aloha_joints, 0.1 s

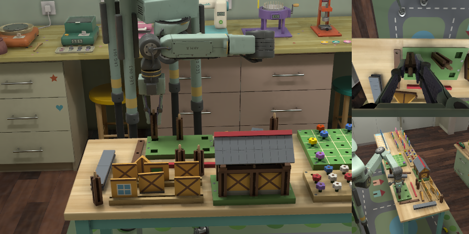R joints -37 99 75 141 73 93 96, 467 -169 97, 0 0 -100, 37 93 0, 21. Torso joints 585. Base. Camera 2012 -675 831, -85 32 -41, 37 93 -3
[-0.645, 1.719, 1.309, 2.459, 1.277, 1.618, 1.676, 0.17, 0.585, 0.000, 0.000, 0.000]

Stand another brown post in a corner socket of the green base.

[-0.637, 1.716, 1.333, 2.458, 1.296, 1.613, 1.674, 0.08, 0.585, 0.000, 0.000, 0.000]
